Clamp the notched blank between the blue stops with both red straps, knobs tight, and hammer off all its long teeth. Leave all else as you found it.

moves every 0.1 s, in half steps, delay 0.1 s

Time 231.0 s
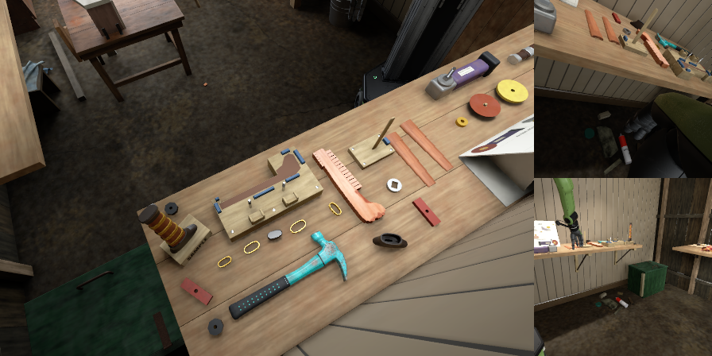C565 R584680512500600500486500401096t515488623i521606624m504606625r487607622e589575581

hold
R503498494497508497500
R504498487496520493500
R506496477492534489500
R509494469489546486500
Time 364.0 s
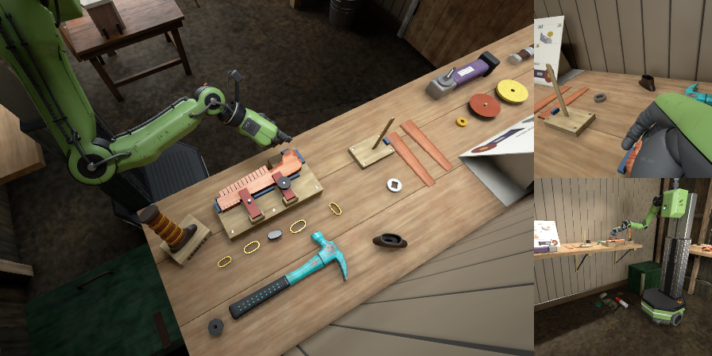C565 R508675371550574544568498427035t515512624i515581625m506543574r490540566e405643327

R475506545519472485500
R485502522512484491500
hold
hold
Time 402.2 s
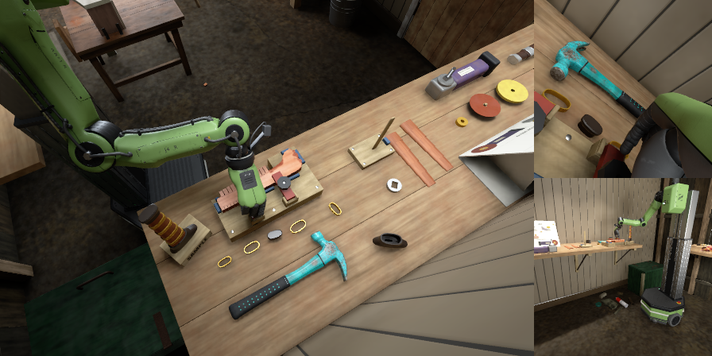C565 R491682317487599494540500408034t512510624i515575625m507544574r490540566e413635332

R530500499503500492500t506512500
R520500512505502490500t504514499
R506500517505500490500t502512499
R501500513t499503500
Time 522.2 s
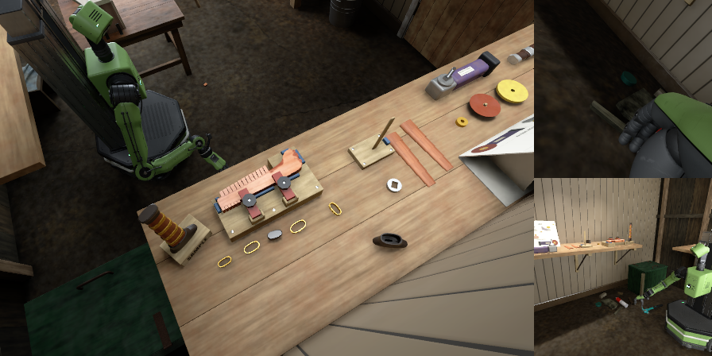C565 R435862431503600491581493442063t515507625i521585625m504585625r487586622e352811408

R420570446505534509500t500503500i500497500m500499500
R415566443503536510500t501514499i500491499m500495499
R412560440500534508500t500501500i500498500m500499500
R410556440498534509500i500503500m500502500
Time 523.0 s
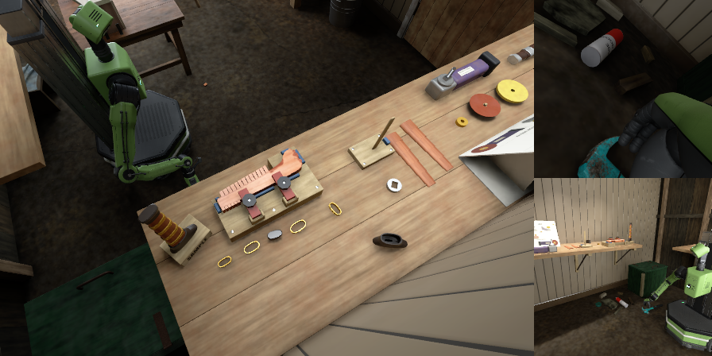C565 R397886406488599493544499410059t515510625i521584625m504585625r487585622e334804401

R469510480497510503500
R490504493
hold
hold
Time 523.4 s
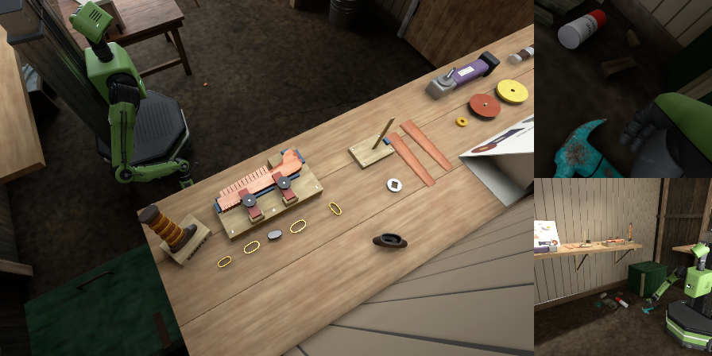C565 R393888404487599492540498408059t515510625i521584625m504585625r487585622e332803401

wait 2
R498514484503502495500i500499500r500496500
R493532467504506493500t501512499i500493500m500497500
R489544455504508493500t500502499i500496500
R490548457506508492500t500510499i500493500m500495500
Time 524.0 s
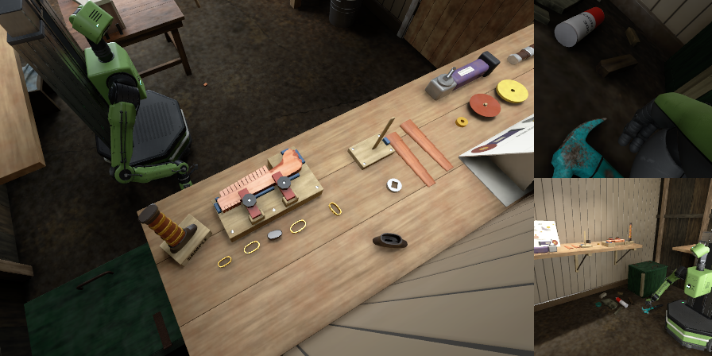C565 R392892399490599495537499407051t516515624i521580625m504583625r487582622e331802401

R494546471505506496500t499497500i500501500m500498500
R498540484504504499500
R500536494504502501500
R499534498504502501500t500498500
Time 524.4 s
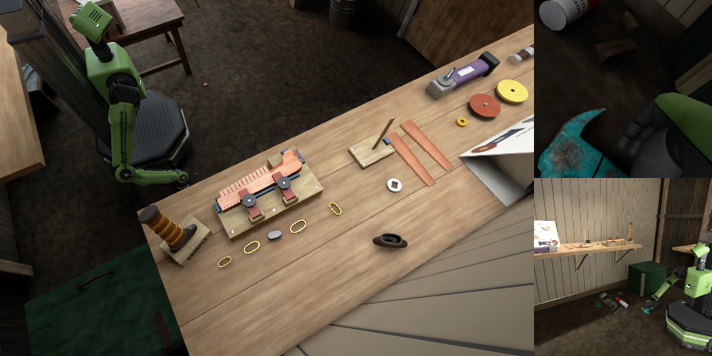C565 R391902394492600499533501406050t515515624i521580625m504580625r487581622e331806404

R502530499503502503500
R502526499
R502516499502500501500
R500506500
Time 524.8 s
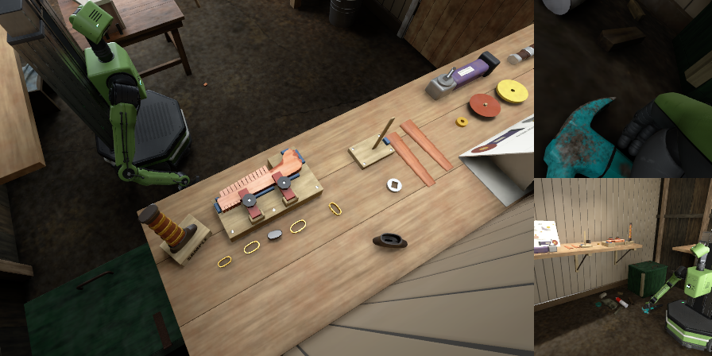C565 R391907394490600501532504405051t515514624i521580625m504580625r487581622e332810407

Rt500505500i501496500m500495500r500495500
hold
Rt500505500i500496500m500495500r500495500
Rt500504500i500496500m500495500r500495500
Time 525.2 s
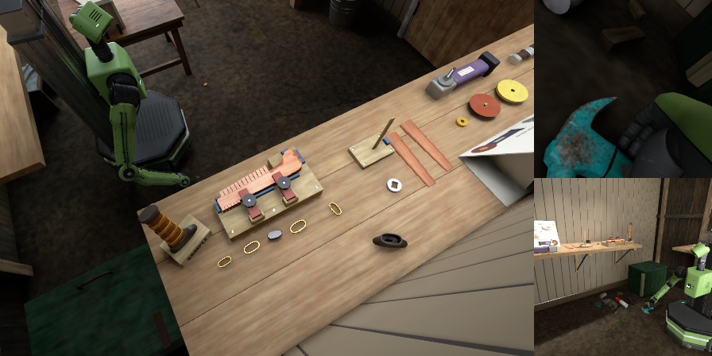C565 R391908394491600501532504405045t515517624i521578625m504576625r487577622e332810407

R499506504t500504500m500495500r500494500
Rt500504500i500500501m499495500r500494500
Rt500504500m499495500r500494500
Rt500499500m500495500r500494500
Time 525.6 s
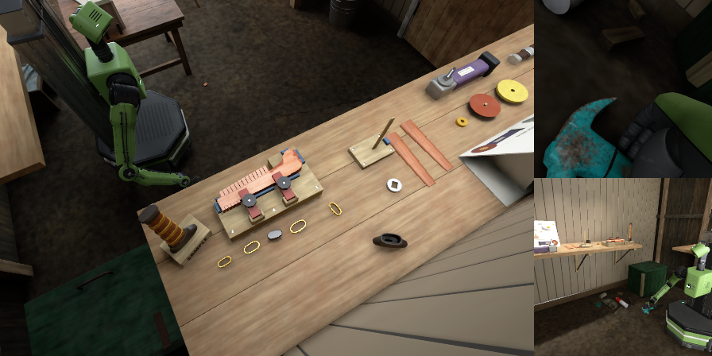C565 R391907394491600501532504405038t515521624i520578625m504570625r487570622e332810407

Ri501500500m500495500r500494500
Rm500495500r500494500
R497506503m500495500r500494500
Rt501504500i501498500m500499500r500502499
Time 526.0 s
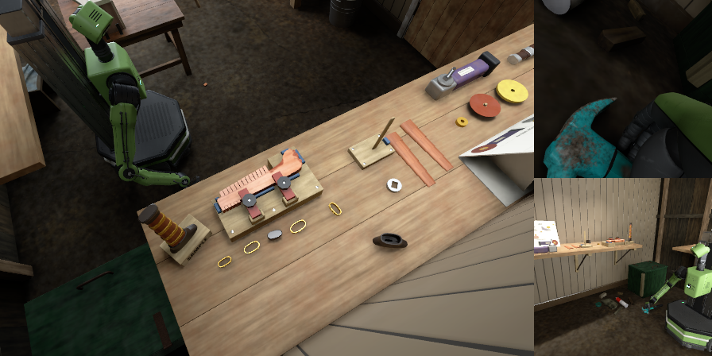C565 R391907394491600501532504405036t515520624i520578625m504565625r487564622e332810407

Rt502520496i500490499m500496498
Rt504536488i500480496m501492496
Rt505544481i500473493m501487494r500499500
Rt505538483i500483495m501483493r501493498
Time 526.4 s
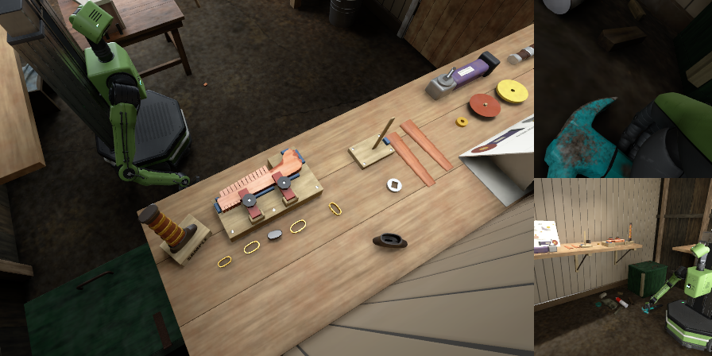C565 R391908394491600501533504406024t515527624i521567624m504566626r487567621e332810407

Rt504539482i499481494m501478491r501491497
hold
hold
Rt503540481i500482494r501494498
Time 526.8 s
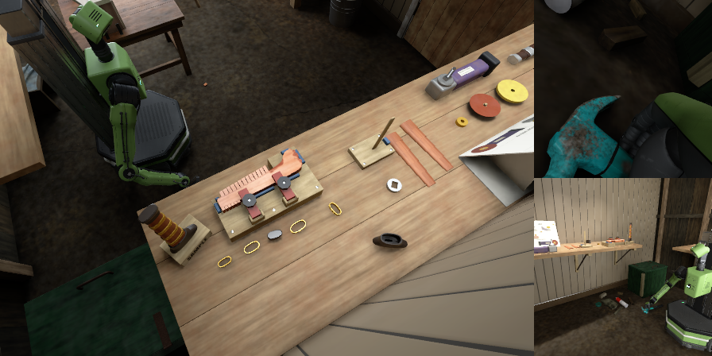C565 R391908394491600501533504406023t517527624i520566624m506565626r488564621e332810407

hold
R499496502500500500500
R499482502498500499500
R499464502
